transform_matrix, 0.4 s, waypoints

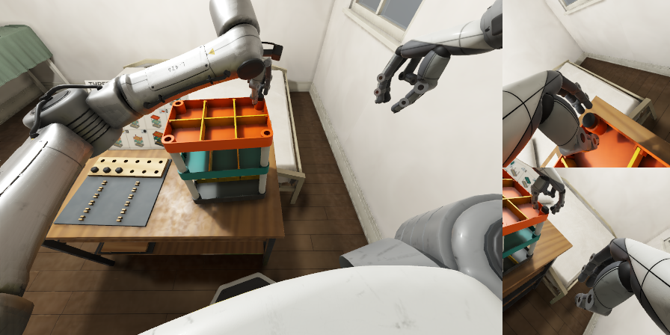R 364 -403 420, 1 1 -100, 100 -1 1, 19, tips 16 33 134, 26 68 135, 6 68 136, -10 43 71. L 604 -200 336, 2 0 -100, -77 64 -2, 44, tips 14 -21 134, 26 -81 135, 7 -81 135, -11 -43 70. Base. Head -17 52. Camera 126 -26 627, 59 -18 -79, -30 -95 0
right matrix: 0.013 1.000 0.008 0.364 1.000 -0.013 0.007 -0.403 0.007 0.008 -1.000 0.420; gripper: 0.019; thumb: 0.016 0.033 0.134; index: 0.026 0.068 0.135; middle: 0.006 0.068 0.136; ring: -0.010 0.043 0.071
left matrix: -0.638 -0.770 0.023 0.604 -0.770 0.638 -0.005 -0.200 -0.011 -0.021 -1.000 0.336; gripper: 0.044; thumb: 0.014 -0.021 0.134; index: 0.026 -0.081 0.135; middle: 0.007 -0.081 0.135; ring: -0.011 -0.043 0.070
base: 0.000 0.000 0.000
head: -0.301 0.901

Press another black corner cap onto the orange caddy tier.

right matrix: 0.013 1.000 0.008 0.364 1.000 -0.013 0.006 -0.403 0.006 0.008 -1.000 0.420
left matrix: -0.638 -0.770 0.023 0.604 -0.770 0.638 -0.005 -0.199 -0.011 -0.021 -1.000 0.359; thumb: 0.014 -0.021 0.135; ring: -0.011 -0.044 0.071
